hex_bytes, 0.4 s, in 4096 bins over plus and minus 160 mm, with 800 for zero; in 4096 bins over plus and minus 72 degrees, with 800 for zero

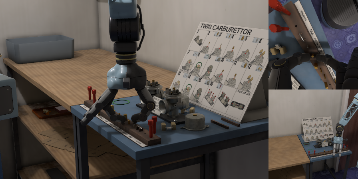R -28 408 1255, 0 100 -1, -100 0 5, 15, tips 0 -21 158, 30 125 157, 0 17 160, -30 125 157. Base. Camera 1232, -1 24 97, 100 3 0

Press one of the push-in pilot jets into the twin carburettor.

800806865800800800E7B8008008008007F48048007ED7FD8007F4804800800800
